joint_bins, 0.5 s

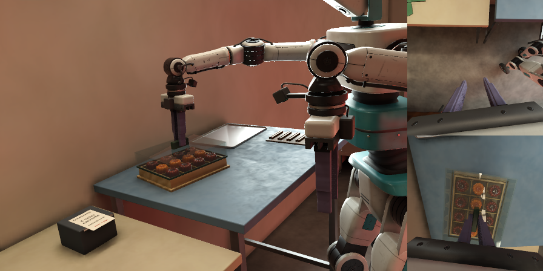R joints 96 11 -104 37 -76 84 -13, 650 -163 116, 5 4 -100, -61 79 0, 16. L joints 98 89 -86 104 -87 102 -15, 363 490 169, 0 0 -100, -51 -86 0, 50. Torso joints 385. Base. Camera 598 1148 508, -2 -96 -28, -99 5 -10

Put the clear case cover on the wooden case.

124 129 127 130 127 124 129 1 128 128 128 128 128 128 128 100 128 128 128 128
